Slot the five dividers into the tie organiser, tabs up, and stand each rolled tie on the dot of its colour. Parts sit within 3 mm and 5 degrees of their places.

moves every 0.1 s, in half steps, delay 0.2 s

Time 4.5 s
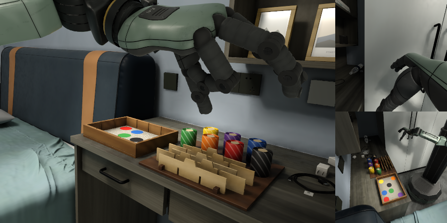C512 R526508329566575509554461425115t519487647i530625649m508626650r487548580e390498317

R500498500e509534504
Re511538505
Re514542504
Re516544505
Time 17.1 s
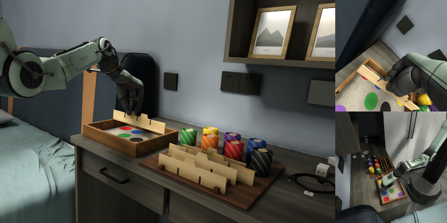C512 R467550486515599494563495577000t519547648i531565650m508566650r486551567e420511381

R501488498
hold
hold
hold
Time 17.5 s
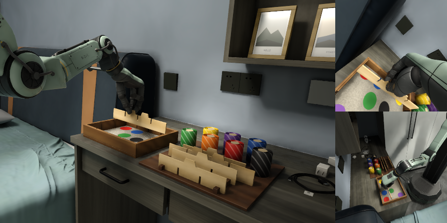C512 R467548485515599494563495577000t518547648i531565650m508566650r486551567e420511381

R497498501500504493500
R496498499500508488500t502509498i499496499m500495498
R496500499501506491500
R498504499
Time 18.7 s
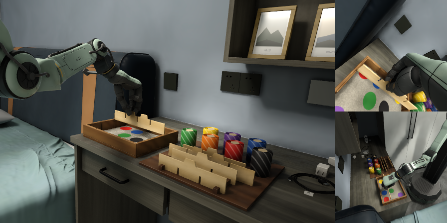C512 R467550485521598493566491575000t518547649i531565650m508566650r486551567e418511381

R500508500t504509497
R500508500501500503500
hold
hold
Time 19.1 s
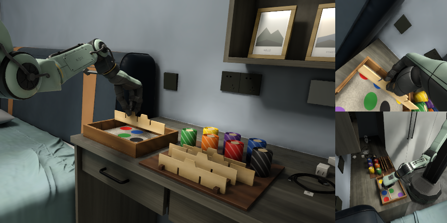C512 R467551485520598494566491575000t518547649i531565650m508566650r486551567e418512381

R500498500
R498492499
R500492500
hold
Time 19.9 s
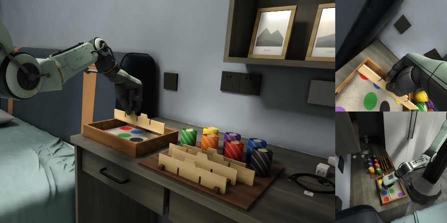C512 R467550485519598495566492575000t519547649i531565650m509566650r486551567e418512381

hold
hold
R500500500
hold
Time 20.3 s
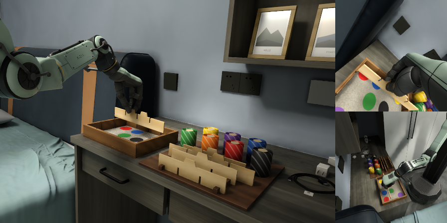C512 R467548485519598495566492575000t519547649i531565650m509566650r486551567e418511381

hold
R499502502498496496500
R498504503494494494500
R496506502t504509497m499494497
R497506501
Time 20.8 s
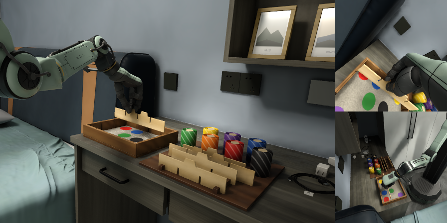C512 R467548485521597493564492576000t519547649i531565650m508566650r486551567e418511382

R498508499499500497500
R500508500
R500508500498500499500
R500508500498500499500
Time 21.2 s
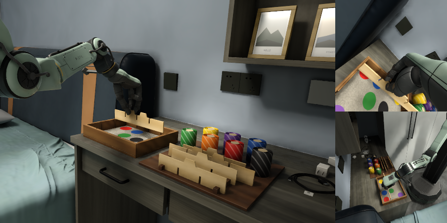C512 R467550485523597492564491576000t520547649i531565650m508566650r486551567e417511382

R499506502500500500500
R497506501
R500508500502500504500
R503504499504500505500
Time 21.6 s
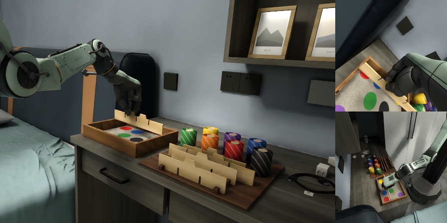C512 R466551486522597492564492577000t520547648i531565650m508565650r486551567e417511382

R504502498
hold
hold
R500500500t501509497m500496498
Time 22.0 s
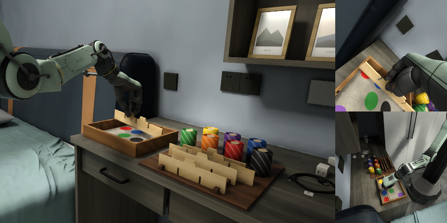C512 R467552485521598494564492576000t520547649i531565650m508565650r486551567e418512381

hold
hold
R500486500
R500474500
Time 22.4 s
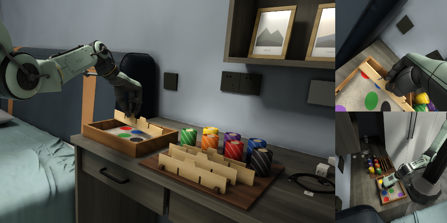C512 R467552485520598494564492576000t520547648i531565650m508566650r486551567e418512381

R500468500
R500472500
R500482500
hold
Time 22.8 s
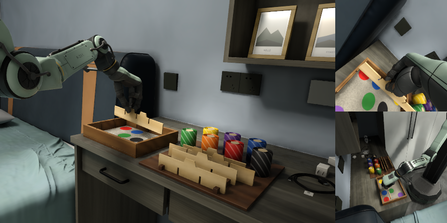C512 R467546485521598494564491576000t520547648i531565650m508566650r486551567e418511382

hold
hold
R500512500494496494500
R500522500489492488500
R497518501491494492500
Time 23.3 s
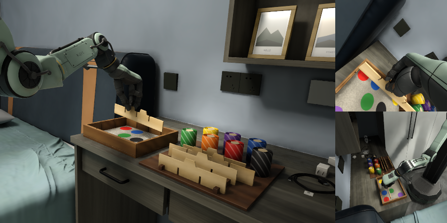C512 R467546485522597492563492577000t520547648i531565650m508566650r486551567e418511382

R499510502496498495500
R500508500t500509497
R500508500
R500508500
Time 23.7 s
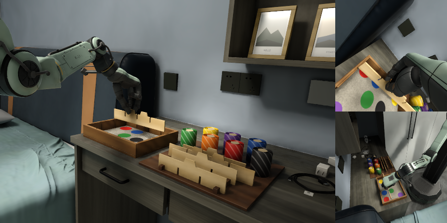C512 R467550485527596489560492579000t520547648i531565650m508566650r486551567e417511383

R497508501498500499500
R497506501500500500500
hold
R501502498502500504500
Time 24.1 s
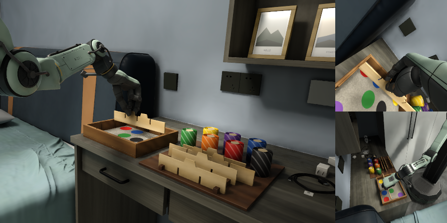C512 R466551485527595488560492579000t520547648i531565650m508566650r486551567e417511383

R501504498502500504500
R503504499503500502500
R503502499502500501500
R501500498
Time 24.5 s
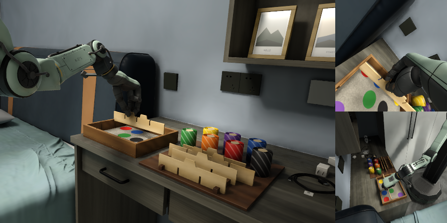C512 R467552485525596490561492579000t520547648i531565650m508566650r486551567e417511382

hold
hold
R500510500
R497520501
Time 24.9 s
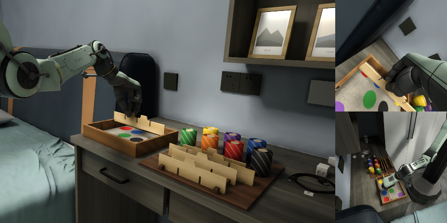C512 R467552485525596490561492579000t520547648i531565650m508566650r486551567e417511382

R497528501
R500530500
R500526500
R500518500t500506498i499497499m499497499
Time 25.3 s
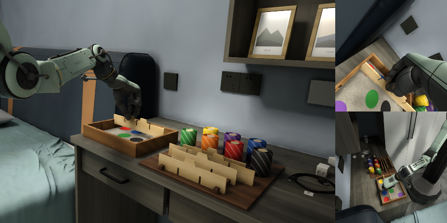C512 R467557485525596490561492579000t520547648i531565650m508566650r486551567e417512381

R500510500t500502500i500499500m500499500
R500506500t500499500i500501500m500501500
hold
Ri500501500m500501500
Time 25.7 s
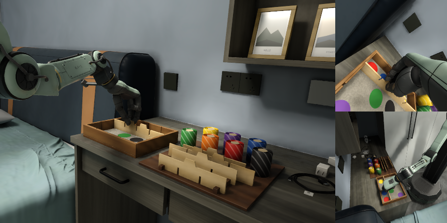C512 R467560485525596490561492579002t519545649i531566651m508566650r486551567e417512381

Rt500499500i500501500m500501500
Rt500497500i500503500m500503500
Rt500495500i500505500m500504500r500499504
R502492497t500497500r500499506
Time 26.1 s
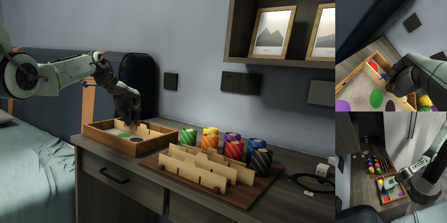C512 R467561485525596490561492579005t519544649i531568650m508568650r486551567e417512381

R507472493501500503500m500502500r501499506
R519458479r501499506
R541454455502500504500i500500499r500499506
R560460434503500507500r500499505
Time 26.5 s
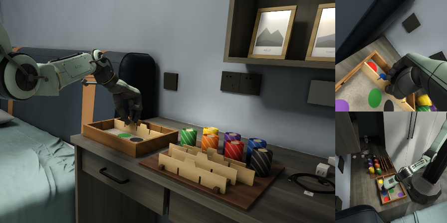C512 R468556484524597491561492579012t519541649i531572651m508571650r486550574e418513379

R569472424504502508500
R574484420504502508500
R574494420503500509500
R574498420503500509500
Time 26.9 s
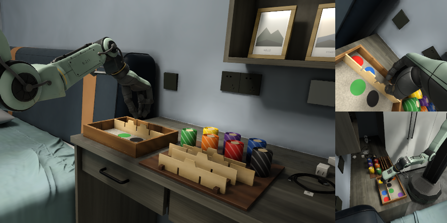C512 R483549467519598494561493579012t519541649i531572650m508572650r487549580e423518369

R574500420504500508500
R575500418503500507500
R574500420503500507500
R574502420504502508500
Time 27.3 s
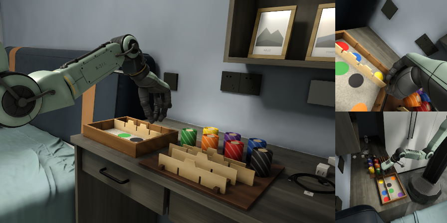C512 R497548452513599497561494579012t519541649i531572650m508572650r487549580e429522358

R574502420504502508500
R574502420504500508500
R573504421504500508500
R566506429503500507500
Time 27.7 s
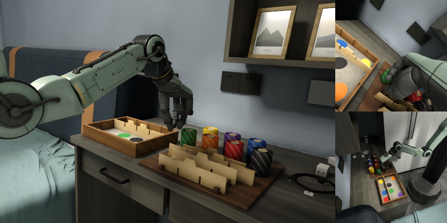C512 R515549432507600501562495578012t519541649i531572650m508572650r487549580e435522351

R551510445501500506500
R532512466
R513508484
R502502497
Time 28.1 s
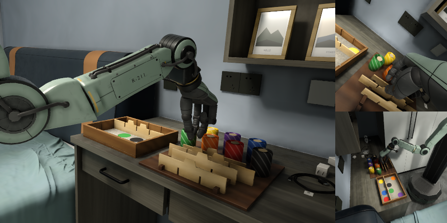C512 R526551420502600503562496578012t519541649i531572650m508572650r487549580e441521346

R499500502500500500500
hold
hold
R499512502
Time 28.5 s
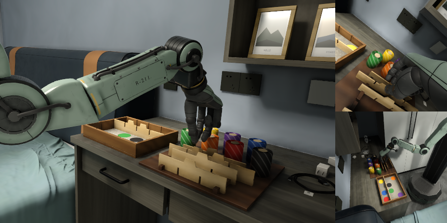C512 R526551419502600503562496578012t519541649i531572650m508572650r487549580e441521346

R497524505
R497534505
R501536503t500502500i500499500m500498500
R500530500t500505500i500496500m500495500
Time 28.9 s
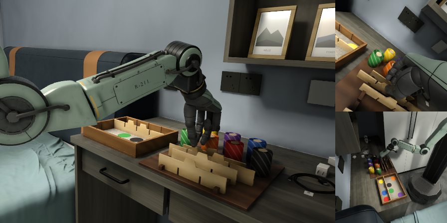C512 R526556420502600503562496578012t519541649i531572650m508572650r487549580e440522346

R500516500t500505500m500495500
R500508500t500505500i500496500m500495500
Rt500505500i500496500m500495500
Rt500499500i500496501m500499500
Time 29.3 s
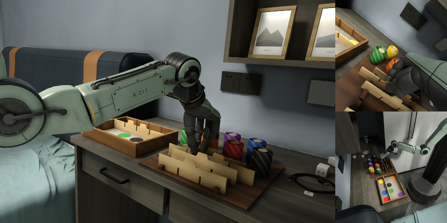C512 R526560420502600503562496578003t519545649i531568650m508567650r487549580e439522345

Rm500500499
R498496499t501506498i499499499m500497498
R500476500t501512497i499498498m499495498r500500497
R495456504t501513497i499498498m499494498r500500496
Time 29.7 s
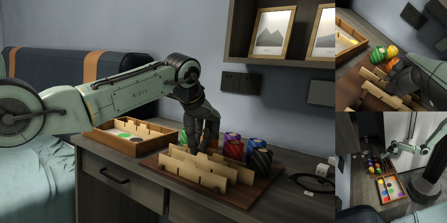C512 R526560420502600503562496578002t519545649i531565651m508566650r487549580e439522345

R475440520t501510497i499496498
R449438538r500500497
R429452554501500498500r500500497
R416472562r500500497
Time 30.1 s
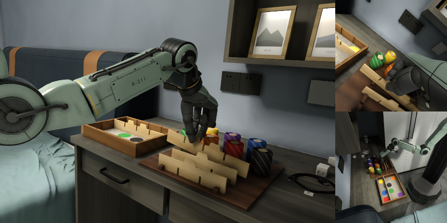C512 R518547426503600504562495578000t519547649i531566650m508565650r487549575e438522348

R412486564r500501497
R412494564502500501500
R412498564r500501497
R411500566503500499500
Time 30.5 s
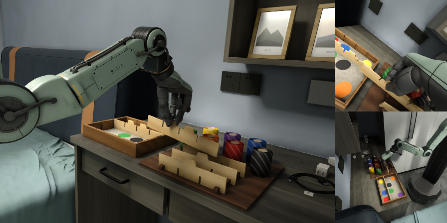C512 R499544440503600505562494578000t519547649i531566650m508565650r487550571e431524352

R409500565r500501497
R411500563
R412500564
R412500564503498499500
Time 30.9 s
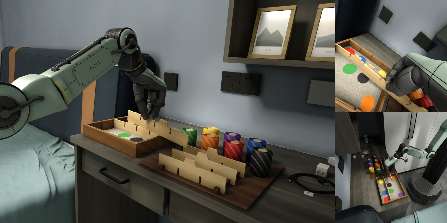C512 R480544454504600505563493578000t519547649i531566650m508565650r487551568e424524356

R412502564
R417504560
R435508548
R455512532503500499500
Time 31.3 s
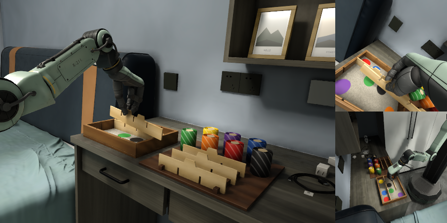C512 R463545467505600506562492578000t519547649i531566650m508565650r487551568e418523362

R477508516
R494502506
hold
hold
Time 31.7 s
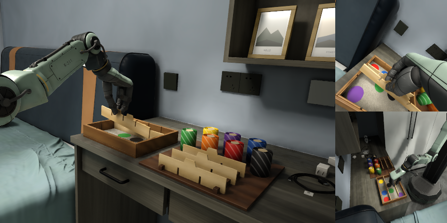C512 R457547472505600507562491578000t519547649i531566650m508565650r487551568e415522364

R501492498t500509497m500494497r500501500
R501486498
hold
R500496500
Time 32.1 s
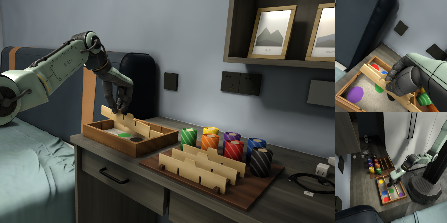C512 R457545472505600508562491578000t519547649i531566650m508565650r487552568e416522364

hold
hold
R498514503488496492500
R497526505478492486500
R497522505483494489500
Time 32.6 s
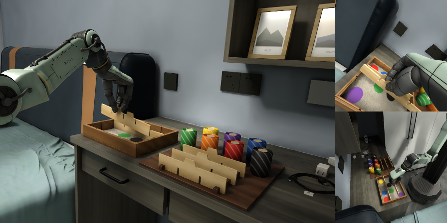C512 R457546472507600504561492579000t519547649i531566650m508565650r487552568e415521365

R497512501493498496500
R498506499
R500506500498500499500
R499508502
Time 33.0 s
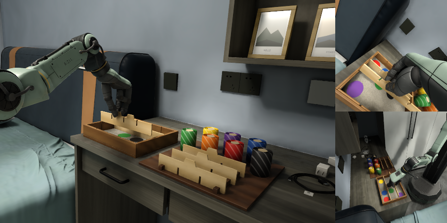C512 R457550472512599497558496581000t519547649i531566650m508565650r487552568e415520368

R499508502
R500506500
R498504499502500501500
R500504500503500502500
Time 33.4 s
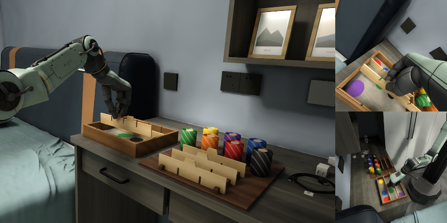C512 R457551472512599496558496581000t519547649i531566650m508565650r487552568e415520368

R501504498502500504500
R501502498502500504500
R503502499
hold
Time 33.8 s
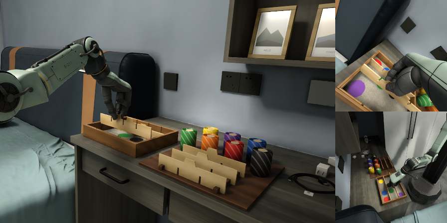C512 R456552472510599498558496581000t519547649i531566650m508565650r487552568e415521367

hold
hold
R498508499
R498518499
R498528499
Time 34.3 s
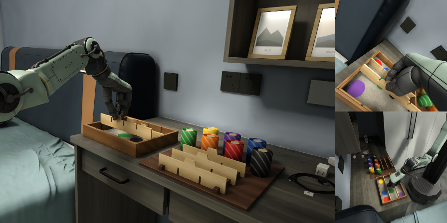C512 R457553472510600498558496581000t519547649i531566650m508565650r487552568e415521366

R500532500
R500528500
R501520498t499506498i499498499m499495497
R500510500t500502499i500499500m500498499
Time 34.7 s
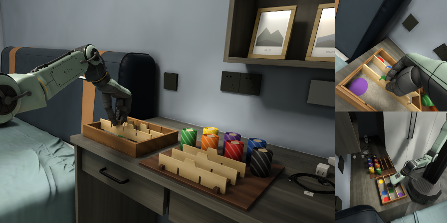C512 R456560472510600498559496581000t519547649i531566650m508565650r487552568e415522365

R500504500t501500500i500501500m500501500
Rt500499500
Ri500501500m500501500
Rt500499500i500501500m500501500
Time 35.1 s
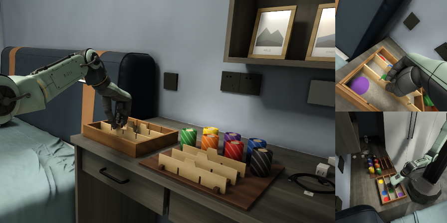C512 R457561472510600498559496581003t519545649i531567650m508566650r487552568e414522365

Rt500497500i500503500m500503500
Rt500496500i500505500m500506500r500499503
R500498500i500503500m500505500r500499506
R501478498m500502500r500499506
R507458493r500499506
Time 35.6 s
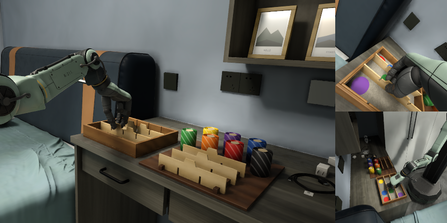C512 R457561472510600498559496581011t519541649i531572650m508572650r487551571e414522365

R527450470r500498505
R547456443501502503500r500498505
R563468426r500499503
R569482421501502503500
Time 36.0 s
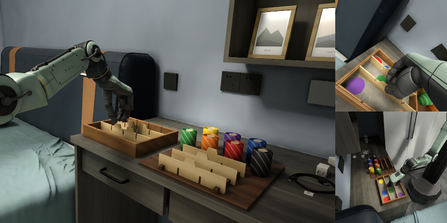C512 R462551465509600499559496581012t519541649i531572650m508572650r487548578e416523362

R570492419501502503500
R568498418501502503500
R568500418
R570500419502500501500
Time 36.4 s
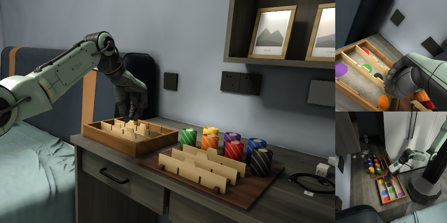C512 R477548447507600500560496580012t519541649i531572650m508572650r487548580e420526352

R571500417501502503500
R570500419501502503500
R570500419
R570500419502502501500
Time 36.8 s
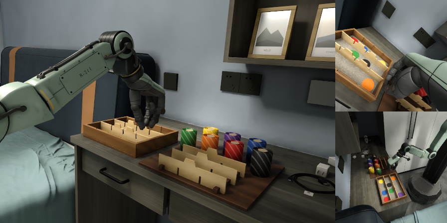C512 R492548429505600501561496580012t519541649i531572650m508572650r487548580e422528343

R570500419
R568502418501502503500
R567504420
R566506426499502502500
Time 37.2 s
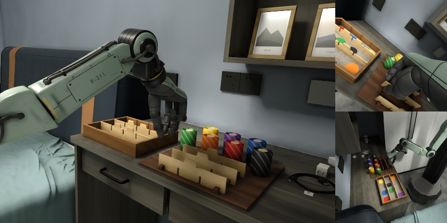C512 R506548413504600503561495579012t519541649i531572650m508572650r487548580e426528338

R551510440
R535512458500502500500
R519508479
R506502494500500500500
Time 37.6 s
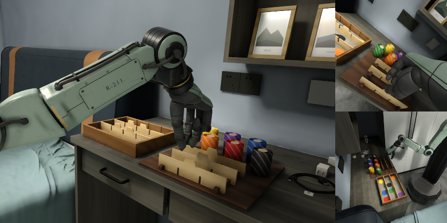C512 R518550398502600503562496578012t519541649i531572650m508572650r487548580e431527335

hold
hold
R497516501
R497532501
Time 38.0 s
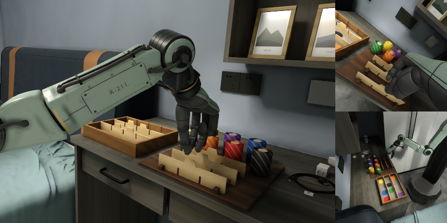C512 R519551397502600503562496578012t519541649i531572650m508572650r487548580e431527335

R499538502
R499536502t500503500i500499500m500498500
R499528502t500506500i500496500m500494500
R500518500i500496500
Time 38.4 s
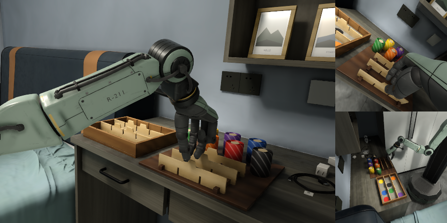C512 R519557397502600503562496578012t519541649i531572650m508572650r487548580e429528334

R500508500t500506500i500495500m500494500
Rt500501499i500495500m500499499
Rt500500499i500495500
Rt500505499i500499500m500497499
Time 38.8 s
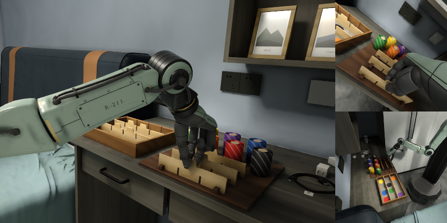C512 R519561397502600503562496578001t519546649i531566650m509566651r487548580e428528333

R500496500t501510498i499499499m499495499r500500498
R498478499t501513496i499498498m499494498r500500496
R499452502t501511496i499496498
R491426513500492500500t501510497r500500496
